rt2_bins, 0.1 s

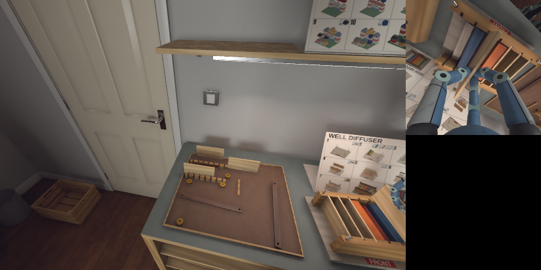R 483 -351 1062, 1 -6 -100, -8 99 -7, 3, tips 0 -13 147, 6 5 145, -6 5 145. Base. Camera 55 229 1574, 78 18 -60, 22 -98 0

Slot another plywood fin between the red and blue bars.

0 128 128 126 128 128 128 255 128 128 128 128 128 128 128 128 128 128 128 128
